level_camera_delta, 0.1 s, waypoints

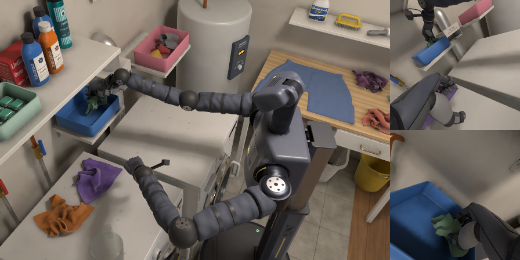R -405 1115 1275, -21 98 6, -93 -22 30, 20, tips 14 31 124, 21 65 125, 4 65 125, -13 70 121, -28 63 110. L -166 1232 952, 2 97 25, 53 21 -83, 56, tips 15 -11 124, 21 -82 125, 4 -82 125, -13 -82 122, -28 -85 109. Base. Camera 2224, 4 71 70, 100 -6 0

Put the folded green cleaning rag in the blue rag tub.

R500507500499502496485t502510497i500494499m500498499r500500501l500500500 L500500500500499500499t500500500i500500500m500500500r500500500l500501500 B500500500
